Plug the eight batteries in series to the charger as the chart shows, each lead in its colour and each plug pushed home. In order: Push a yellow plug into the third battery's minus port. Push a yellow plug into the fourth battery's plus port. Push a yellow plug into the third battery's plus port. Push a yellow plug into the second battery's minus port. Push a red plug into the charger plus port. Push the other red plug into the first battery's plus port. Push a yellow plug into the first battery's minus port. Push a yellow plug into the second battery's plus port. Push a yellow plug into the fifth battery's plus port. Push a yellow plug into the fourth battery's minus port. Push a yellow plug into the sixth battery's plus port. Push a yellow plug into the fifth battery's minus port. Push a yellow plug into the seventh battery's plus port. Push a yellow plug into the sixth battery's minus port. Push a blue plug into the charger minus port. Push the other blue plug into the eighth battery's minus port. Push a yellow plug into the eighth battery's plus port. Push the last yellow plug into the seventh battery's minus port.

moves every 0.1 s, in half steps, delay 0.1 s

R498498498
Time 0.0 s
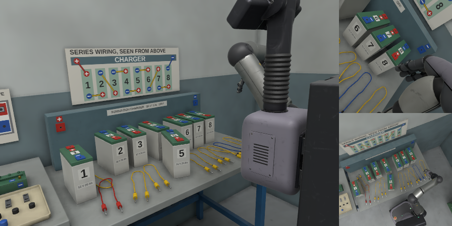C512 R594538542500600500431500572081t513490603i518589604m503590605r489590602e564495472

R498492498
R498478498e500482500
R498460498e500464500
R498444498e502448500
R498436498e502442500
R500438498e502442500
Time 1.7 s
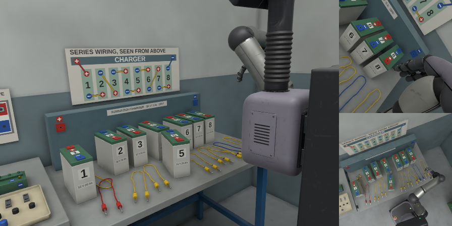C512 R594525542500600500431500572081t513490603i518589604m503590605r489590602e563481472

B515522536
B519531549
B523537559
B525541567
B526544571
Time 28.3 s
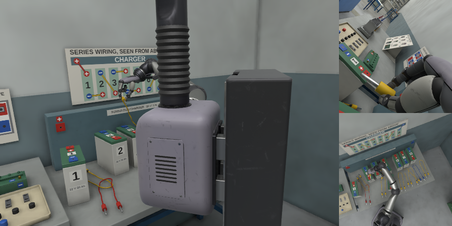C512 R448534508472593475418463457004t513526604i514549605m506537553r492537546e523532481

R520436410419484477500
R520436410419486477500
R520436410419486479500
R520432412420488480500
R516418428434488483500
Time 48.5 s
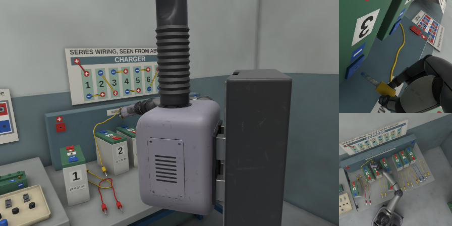C512 R437564552451530582414500449005t513526604i513550605m506537553r492537546e532542479

R500488492498500500500
R501476486497500497500
R506458475495500495500
R508442465491500494500
R512426456489500493500
R514414448488500491500t500509498i502489496
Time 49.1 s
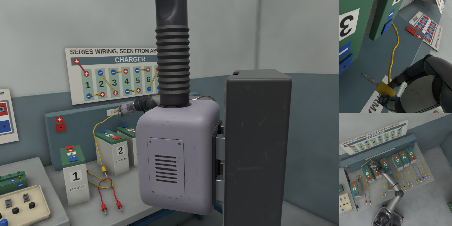C512 R437560549452533581414500449005t513526604i513550605m506537553r492537546e534542478

R517408442488502491500
R518408438488502491500t500510497i502488496
R519410437488502491500t501510497i502490496
R517412434490502491500t502512497i502488496
R516414430490500491500t502515496i502486495
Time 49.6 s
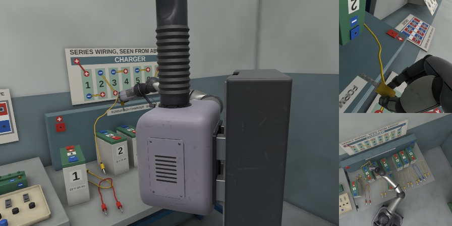C512 R441543538454543578414501449005t512526604i513549605m506537553r492537546e538541476

R516416428492500492500t501510497i501491497
R519418424491500494500
R521420425491500494500i502490496
R526426422493500494500
R532430421495500497500
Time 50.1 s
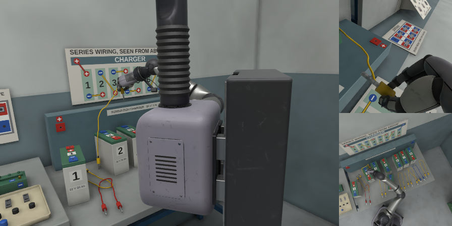C512 R445526524457550575414502449005t513526604i513549605m506537553r492537546e539540476

R543438420497500497500t502512497i502488496
R553446420497500497500t501510497i501491497
R564458424t501512496i501488496
R575466433t502514495i502486494
R587478450t502517494i503484493
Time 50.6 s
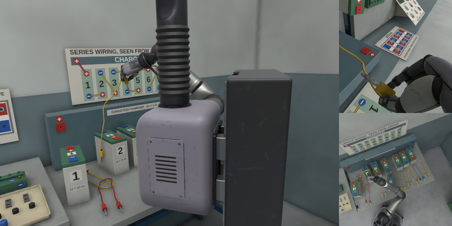C512 R454514508458553574414502449005t513526604i513549605m506537553r492537546e540541475

R597490471t502518494i503482492
R602502494t502521493i503480491
R602510513t503522492i501479490
R594514521t505521492
R583514523t507514496i500485494
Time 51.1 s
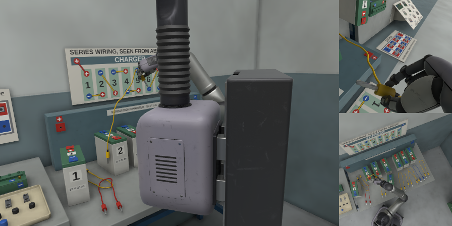C512 R473513503458553573414502449004t510527604i516549605m506537553r492537546e547548470

R563512519t507512496i501488495
R546508515t505509498i501491497
R525504508
R512502503t499510497
hold
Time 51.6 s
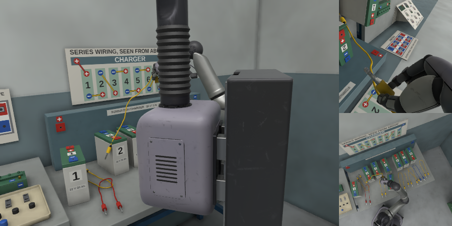C512 R486515507458553573414502449005t516526605i514549605m506537553r492537546e551552466

hold
hold
hold
hold
R498498502
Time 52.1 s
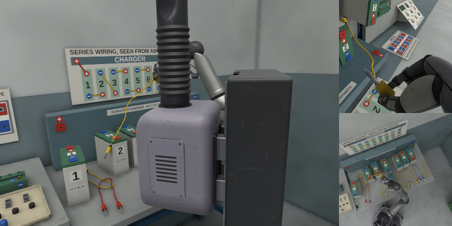C512 R486515507458554573414502449005t515526604i514549605m506537553r492537546e551553466

hold
hold
hold
R497500497
hold
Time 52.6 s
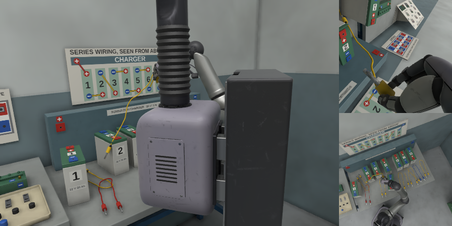C512 R486515508458554573414502449005t515526604i514549605m506537553r492537546e551552466

hold
R495498487
R490498471
R484498451
R478500435t499509497
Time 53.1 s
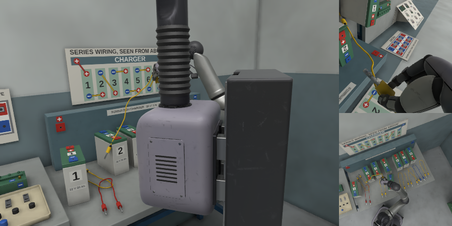C512 R485515505458554573414502449005t515526604i514549605m506537553r492537546e551553466

R474500426
R473500420
R475502420
R481506428
R499514467
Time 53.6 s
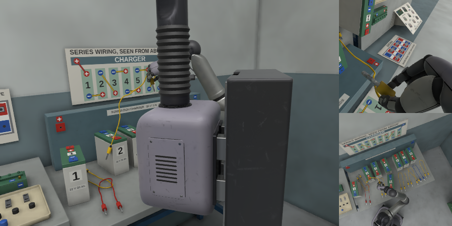C512 R481515491458553574414503449005t513526604i514549605m506537553r492537546e552553465

R518522510
R526528547
R527532563
R523532569
R519532568
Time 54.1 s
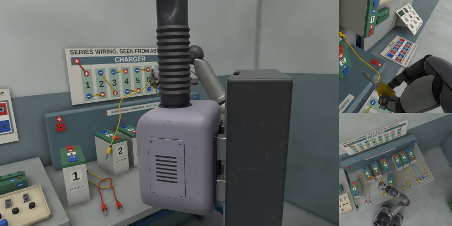C512 R484520495458554573414502449005t513526604i514549605m506537553r492537546e554557462

R515528559
R512524546
R508514528
hold
hold
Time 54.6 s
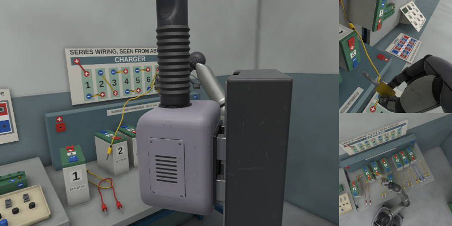C512 R487525505458554573414502449005t513526604i514549605m506537553r492537546e555560460

R498500500
hold
hold
R498498498
R500490490500496500500
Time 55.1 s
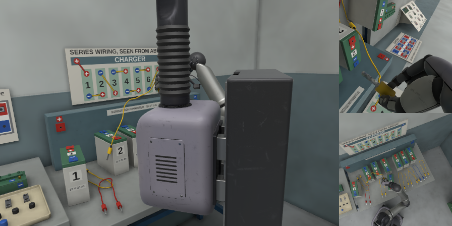C512 R488526506458554573414502449005t513526604i514549605m506537553r492537546e555560459

R503480478500492500500
R506466464500486500500
R510456455500482500500
R512448447500480500500
R513446443500478500500
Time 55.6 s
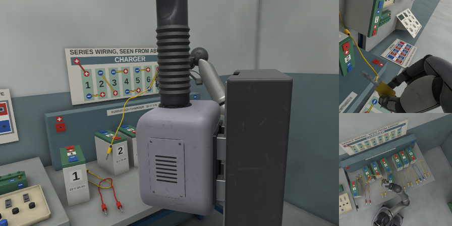C512 R489520500452554570418502442005t513526604i514549605m506537553r492537546e555558461

R511444443500476500500
R510446445500476500500
R509454451500480500500t501509498
R507464461500484500500
R504476474
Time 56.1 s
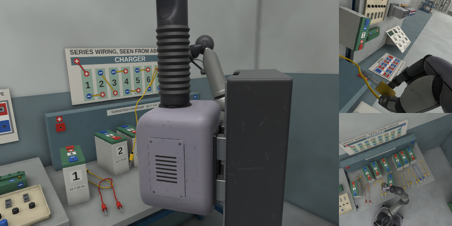C512 R491510489442553562428502431005t513526604i514549605m506537553r492537546e551553466

hold
hold
R497498497
hold
hold
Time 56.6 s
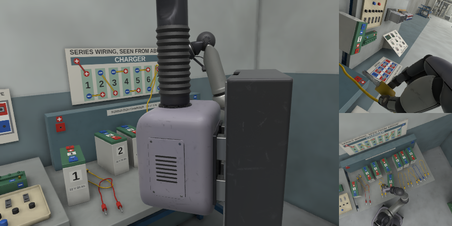C512 R492508487440553560430502429005t513526604i514549605m506537553r492537546e550552467

hold
hold
B499498500
B493490500
B485477500
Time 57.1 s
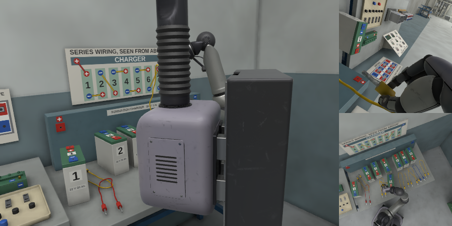C512 R492508487441553560430502429005t513526604i514549605m506537553r492537546e550552467

B477466500
B474461500
B475463500
B480471500
B489484500
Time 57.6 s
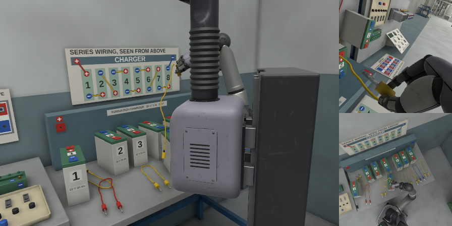C512 R511508502440553560430502429005t513526604i514549605m506537553r492537546e567552480

hold
hold
hold
hold
hold
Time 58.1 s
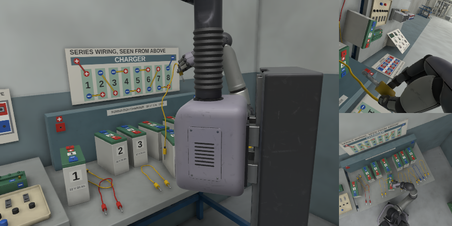C512 R511508502441553560430502429005t513526604i514549605m506537553r492537546e570551483

hold
hold
hold
hold
hold
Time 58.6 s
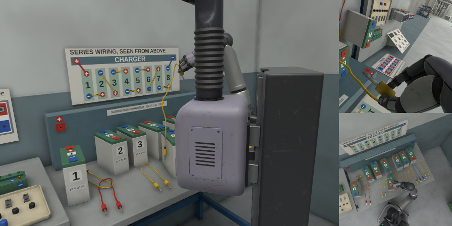C512 R512508503440553560430502429005t513526604i514549605m506537553r492537546e570552483

hold
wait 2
R482500496
R466500496
R442500495t502510497
R424500493
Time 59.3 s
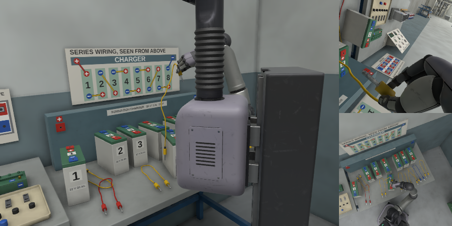C512 R509508502440553560430502429005t513526604i514549605m506537553r492537546e570551483

R408502491
R398502489
R392502490
R390502489t500511497i501489496
R390502489t501513496i502487495
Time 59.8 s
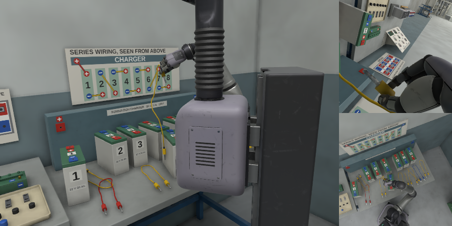C512 R490508501441554560430502429005t514526604i514549605m506537553r492537546e567547486

R390502489t501515495i503485494
R394502488t501517494i503483493
R402502490t501519493i503481491
R418502492t502521492i503478490
R436500492i504479490
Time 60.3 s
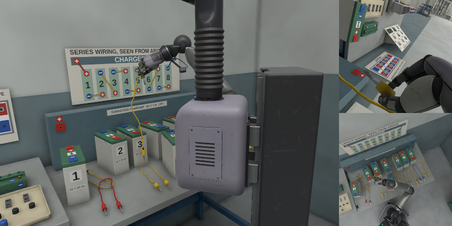C512 R469509500441554560430502429004t514526604i513549605m506537553r492537546e559539492

R460500495t501515495i503485494
Rt500509498i502491497
hold
hold
Rt500510497
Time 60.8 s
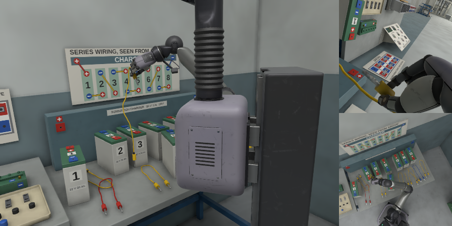C512 R463509499441553560430502429005t514525605i514549605m506537553r492537546e554536493

hold
hold
hold
hold
hold
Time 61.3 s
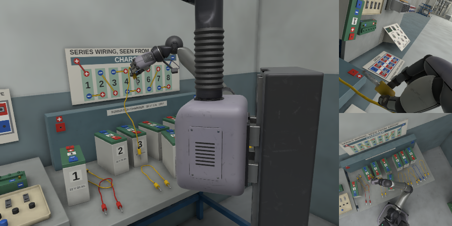C512 R463509499440553560430502429005t513526605i514549605m506537553r492537546e554536493

hold
hold
hold
hold
hold
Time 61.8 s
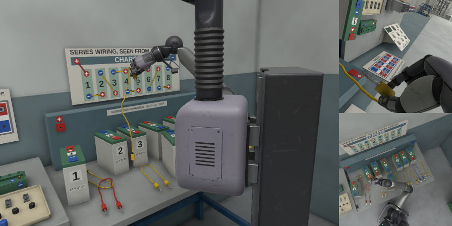C512 R463509499440553560430502429005t513526605i514549605m506537553r492537546e554536493

hold
hold
hold
hold
Rt502510497
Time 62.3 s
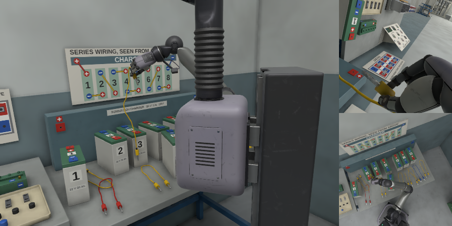C512 R463509499440553560430502429005t513526605i514549605m506537553r492537546e554536493

hold
hold
hold
hold
hold
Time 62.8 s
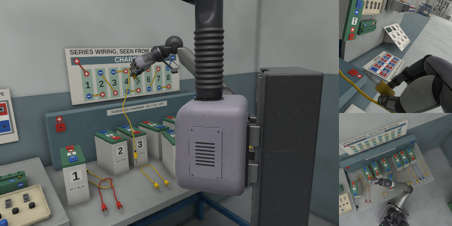C512 R463509499440553560430502429005t514526604i514549605m506537553r492537546e554536493

hold
hold
hold
hold
hold
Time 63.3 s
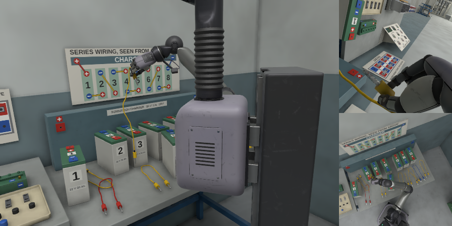C512 R463509499440553560430502429005t514526604i514549605m506537553r492537546e554536493

hold
hold
hold
hold
hold
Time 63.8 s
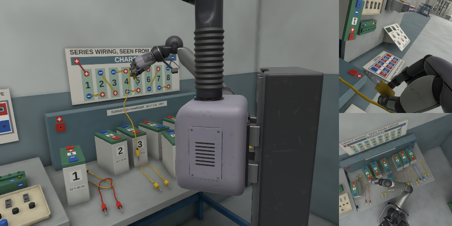C512 R463509499440553560430502429005t514526604i514549605m506537553r492537546e554536493

hold
hold
hold
hold
hold
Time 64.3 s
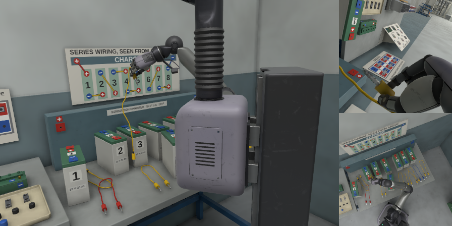C512 R463509499440553560430502429005t514526604i514549605m506537553r492537546e554536493

hold
hold
hold
hold
hold
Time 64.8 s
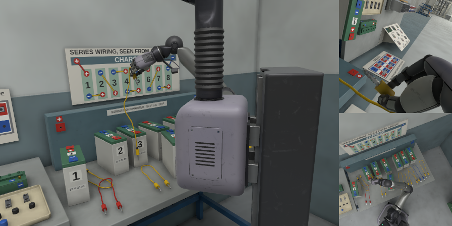C512 R463509499440553560430502429005t514526604i514549605m506537553r492537546e554536493

R497500495
R494498488
R492498480
R488498471t500510497
R486498464
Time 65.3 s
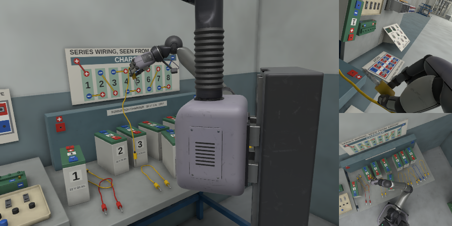C512 R462509497441553560430502429005t514526604i514549605m506537553r492537546e554536493

R482498461
R478500460
R476500462
R473500465
R470500471
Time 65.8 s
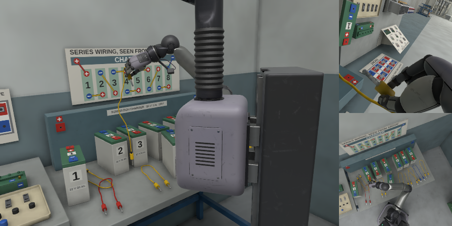C512 R459509490441553560430502429005t514526604i514549605m506537553r492537546e551534494

R469500474
R468498478
R470498481
R471498485
R474498488
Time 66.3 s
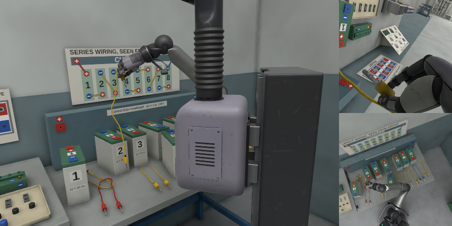C512 R453509486441553560430502429005t514526604i514549605m506537553r492537546e547531496

R481498492
hold
hold
hold
hold
